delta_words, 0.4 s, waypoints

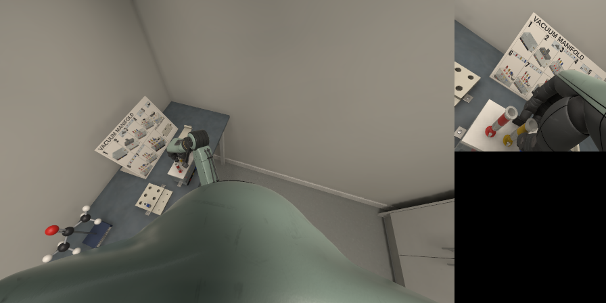R -245 699 381, -6 100 3, -92 -6 40, 18, tips 20 36 148, 31 74 149, 8 73 149, -14 51 69. Base. Camera 1749, 0 86 52, 100 0 0

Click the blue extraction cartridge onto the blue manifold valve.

R left 18 up 41 near 20 tipaway 0 open 23t500490501i500512500m500513500r501498509 B500500500
